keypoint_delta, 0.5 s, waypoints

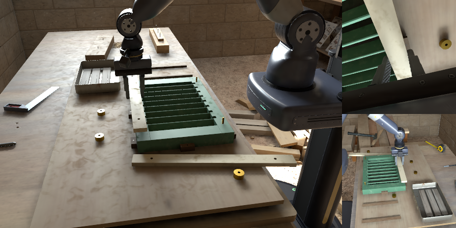R -116 411 878, 1 100 0, -99 1 -16, 35. Base. Camera 520, 0 48 88, 100 0 0

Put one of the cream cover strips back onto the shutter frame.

R507501502466500494534500505 B500500500
